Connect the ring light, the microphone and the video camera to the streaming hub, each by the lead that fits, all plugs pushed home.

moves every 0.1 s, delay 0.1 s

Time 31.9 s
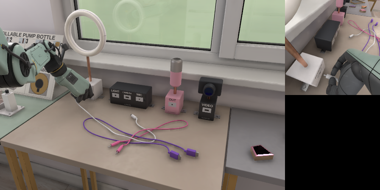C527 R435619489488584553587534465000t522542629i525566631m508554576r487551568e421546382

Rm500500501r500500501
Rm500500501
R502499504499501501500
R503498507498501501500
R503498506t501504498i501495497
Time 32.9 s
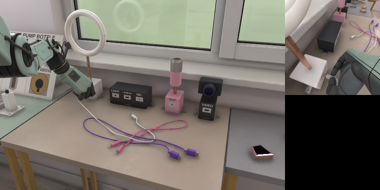C527 R436619492488585552587534464000t522542629i525566631m508554576r486552568e422542387

hold
Rt501505498i501495497
Ri501494496
Rt501506497i501493496
Rt502510495i502490494r500500501
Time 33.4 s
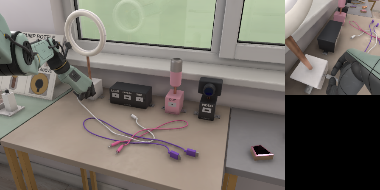C527 R436619493488585552587534464000t522542629i525566631m508554576r486552568e422541388

Rt502516492i503485491m500500501
Rt503519489i504482488
R501499502m500500499
R501499504t503520489i504480487r500500499
R502499505
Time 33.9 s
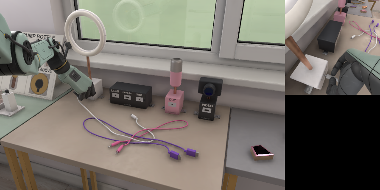C527 R437619493488585551587534464000t521542629i524567631m508554576r486552568e422541388

R502499505
R502498506
R502498506
R502498507
R503498508
